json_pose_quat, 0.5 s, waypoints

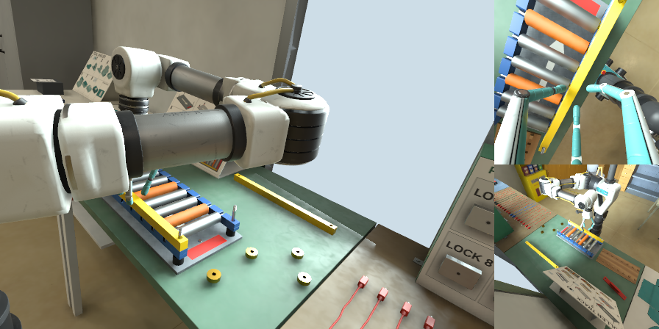R 312 63 87, -3 -1 -100, -99 -10 3, 47, tips 0 -30 199, 26 15 200, -26 15 200. Base. Camera 118 -540 453, 62 68 -38, 77 -62 16
{"arm": {"position": [0.312, 0.063, 0.087], "rotation": [0.014, 0.741, -0.671, -0.008], "gripper": 0.047, "thumb": [0.000, -0.030, 0.199], "index": [0.026, 0.015, 0.200], "middle": [-0.026, 0.015, 0.200]}, "base": [0.000, 0.000, 0.000]}

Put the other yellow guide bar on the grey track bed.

{"arm": {"position": [0.492, 0.026, 0.103], "rotation": [0.010, 0.749, -0.663, -0.004], "gripper": 0.049, "thumb": [0.000, -0.031, 0.200], "index": [0.026, 0.015, 0.199]}}
